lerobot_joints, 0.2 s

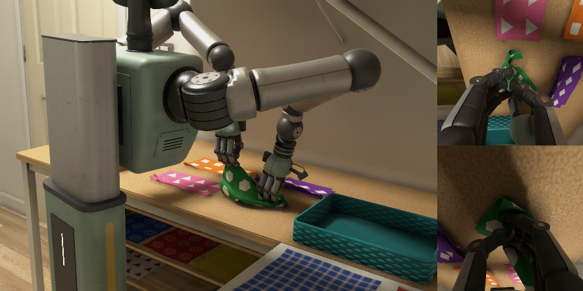R joints 106 36 -122 118 -53 5 -19, 446 -115 801, -3 20 -98, -99 -15 0, 0, tips 0 -5 143, 23 0 144, 0 12 148, -23 1 144. L joints 119 9 -107 125 -64 12 34, 374 -13 907, 8 -3 -100, 99 16 7, 0, tips 0 8 144, 23 -3 146, 0 -10 148, -23 -3 145. Torso joints 646. Base. Camera -648 -1022 1373, 66 69 -28, 73 -69 3
{"right_j1.pos": 106.3, "right_j2.pos": 35.6, "right_j3.pos": -122.2, "right_j4.pos": 117.6, "right_j5.pos": -53.0, "right_j6.pos": 5.5, "right_j7.pos": -19.5, "right_grip.pos": 0, "right_thumb_x.pos": 0.0, "right_thumb_y.pos": -5.2, "right_thumb_z.pos": 142.9, "right_index_x.pos": 23.0, "right_index_y.pos": 0.3, "right_index_z.pos": 144.0, "right_middle_x.pos": 0.0, "right_middle_y.pos": 11.7, "right_middle_z.pos": 147.7, "right_ring_x.pos": -23.0, "right_ring_y.pos": 0.6, "right_ring_z.pos": 144.2, "left_j1.pos": 119.4, "left_j2.pos": 9.2, "left_j3.pos": -106.9, "left_j4.pos": 124.7, "left_j5.pos": -63.9, "left_j6.pos": 12.4, "left_j7.pos": 34.1, "left_grip.pos": 0, "left_thumb_x.pos": 0.0, "left_thumb_y.pos": 7.7, "left_thumb_z.pos": 144.2, "left_index_x.pos": 23.0, "left_index_y.pos": -3.2, "left_index_z.pos": 145.9, "left_middle_x.pos": 0.0, "left_middle_y.pos": -9.9, "left_middle_z.pos": 148.0, "left_ring_x.pos": -23.0, "left_ring_y.pos": -3.5, "left_ring_z.pos": 145.2, "t1.pos": 646.1, "forward.pos": 0.0, "left.pos": 0.0, "turn_left.pos": 0.0}

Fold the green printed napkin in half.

{"right_j1.pos": 106.2, "right_j2.pos": 35.6, "right_j3.pos": -122.3, "right_j4.pos": 117.5, "right_j5.pos": -52.9, "right_j6.pos": 5.5, "right_j7.pos": -19.6, "right_grip.pos": 0, "right_thumb_x.pos": 0.0, "right_thumb_y.pos": 2.3, "right_thumb_z.pos": 139.3, "right_index_x.pos": 23.0, "right_index_y.pos": 0.2, "right_index_z.pos": 144.1, "right_middle_x.pos": 0.0, "right_middle_y.pos": 1.5, "right_middle_z.pos": 144.1, "right_ring_x.pos": -23.0, "right_ring_y.pos": 1.2, "right_ring_z.pos": 144.0, "left_j1.pos": 119.5, "left_j2.pos": 9.4, "left_j3.pos": -106.9, "left_j4.pos": 124.9, "left_j5.pos": -63.8, "left_j6.pos": 12.0, "left_j7.pos": 34.1, "left_grip.pos": 0, "left_thumb_x.pos": 0.0, "left_thumb_y.pos": 4.3, "left_thumb_z.pos": 142.7, "left_index_x.pos": 23.0, "left_index_y.pos": -2.3, "left_index_z.pos": 145.1, "left_middle_x.pos": 0.0, "left_middle_y.pos": -3.0, "left_middle_z.pos": 145.0, "left_ring_x.pos": -23.0, "left_ring_y.pos": -3.6, "left_ring_z.pos": 145.2, "t1.pos": 646.1, "forward.pos": 0.2, "left.pos": 0.0, "turn_left.pos": 0.0}
